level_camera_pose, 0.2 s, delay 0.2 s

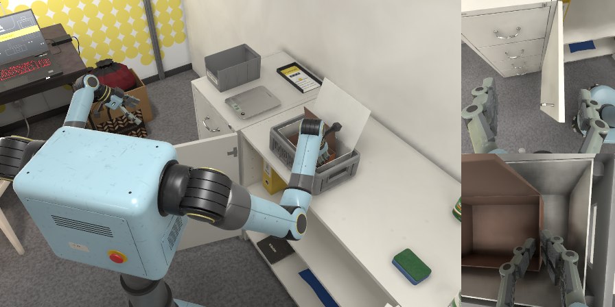R 280 1049 1006, 26 92 30, 56 11 -82, 9. L -414 991 1237, 63 76 16, 27 -2 -96, 104. Camera 1987, -3 71 71, 100 4 0
R570762502526592530556511418009 L396748559563576516527498404104

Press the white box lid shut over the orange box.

R570740507526589538565513425000
